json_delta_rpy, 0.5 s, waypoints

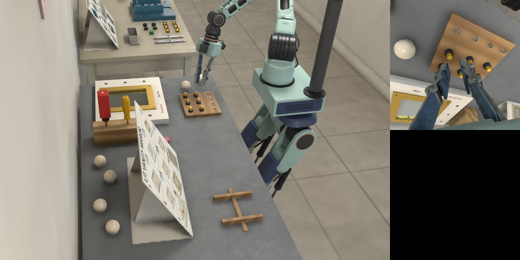R 321 -180 102, 27 23 -94, -64 77 0, 23. Base. Camera 750 1516 1109, -19 -78 -59, -98 21 3

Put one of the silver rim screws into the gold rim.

{"arm": {"position": {"x": -42.7, "y": -9.6, "z": -18.6}, "rotation": {"roll": 0.7, "pitch": -1.7, "yaw": 5.0}}, "base": {"forward": -0.3, "left": 0.1, "turn_left": 0.0}}
